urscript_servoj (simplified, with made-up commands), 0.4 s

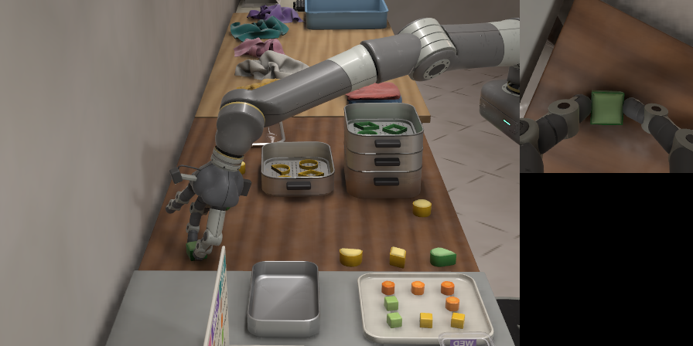R joints -31 77 -39 38 18 62 73, 877 247 32, 35 -2 -94, 15 -98 8, 31, tips 0 -27 176, 30 121 160, 0 27 178, -30 121 160. Torso joints 716. Base. Camera 972 1703 788, -14 -91 -39, -99 16 -2
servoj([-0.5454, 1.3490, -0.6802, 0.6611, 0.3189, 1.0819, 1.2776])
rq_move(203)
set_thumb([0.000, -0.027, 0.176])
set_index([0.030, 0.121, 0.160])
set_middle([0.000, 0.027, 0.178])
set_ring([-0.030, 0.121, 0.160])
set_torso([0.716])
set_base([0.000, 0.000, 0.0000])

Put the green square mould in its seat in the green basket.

servoj([-0.5538, 1.3294, -0.6779, 0.6916, 0.3206, 1.0729, 1.2710])
rq_move(229)
set_thumb([0.000, -0.023, 0.175])
set_index([0.030, 0.115, 0.165])
set_middle([0.000, 0.019, 0.176])
set_ring([-0.030, 0.115, 0.165])
